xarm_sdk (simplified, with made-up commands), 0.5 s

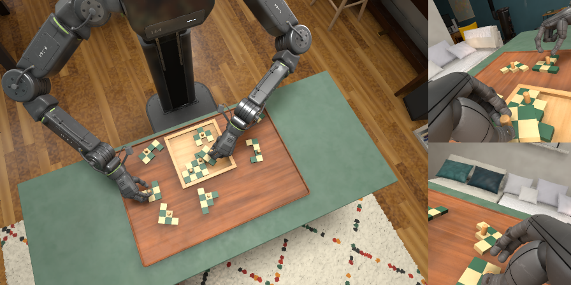R 517 -285 56, 21 45 -87, 98 -8 19, 22, tips 13 22 105, 19 57 106, 5 57 105, -8 34 55, -18 33 50. L 480 -18 87, -13 -43 -89, -79 59 -18, 8, tips 13 -28 104, 20 -49 105, 6 -48 105, -8 -34 53, -18 -33 49. Base. Camera 742 -147 1008, -30 15 -94, 39 92 3
right.set_servo_cartesian([517.2, -285.0, 56.4, 167.7, -27.2, 90.8])
right.set_gripper_position(233)
right.move_thumb(12.9, 22.1, 104.8)
right.move_index(19.5, 56.7, 105.7)
right.move_middle(5.4, 56.8, 105.2)
right.move_ring(-8.1, 33.5, 55.2)
right.move_little(-18.0, 32.6, 49.7)
left.set_servo_cartesian([480.1, -18.1, 87.0, -168.9, -24.6, -131.5])
left.set_gripper_position(82)
left.move_thumb(13.0, -28.1, 104.3)
left.move_index(19.9, -49.2, 105.3)
left.move_middle(5.7, -47.7, 105.2)
left.move_ring(-8.2, -34.1, 53.4)
left.move_little(-17.6, -33.1, 48.6)
base.move(0.0, 0.0, 0.0)

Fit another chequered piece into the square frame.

right.set_servo_cartesian([517.3, -285.4, 56.3, 167.6, -27.2, 90.9])
right.set_gripper_position(235)
right.move_thumb(12.8, 22.2, 104.8)
right.move_ring(-8.2, 33.6, 54.9)
right.move_little(-17.8, 32.6, 49.8)
left.set_servo_cartesian([460.2, -111.4, 80.1, -169.9, -23.7, -158.5])
left.set_gripper_position(46)
left.move_thumb(13.1, -30.4, 103.8)
left.move_index(19.4, -48.2, 104.6)
left.move_middle(5.7, -46.8, 104.9)
left.move_ring(-8.2, -34.1, 53.1)
left.move_little(-18.0, -33.1, 49.0)
